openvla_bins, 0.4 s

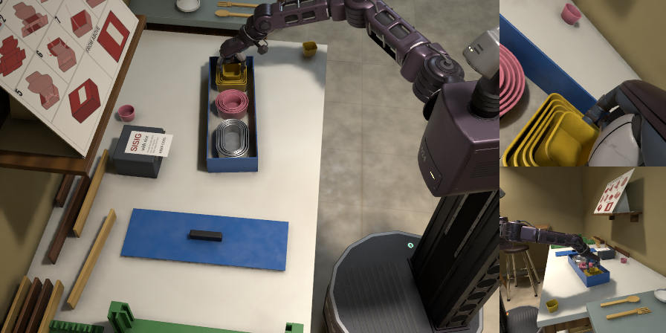R -54 -291 1647, 0 61 79, -100 1 -1, 31, tips 12 9 105, 12 68 105, 5 38 53, -8 35 47, -19 35 43. Base. Camera 1196, 0 -61 -79

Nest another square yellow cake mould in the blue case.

128 129 129 128 128 128 56 127 112 130 126 144 131 128 128 128 128 128 128 128 128 128 128 128 128
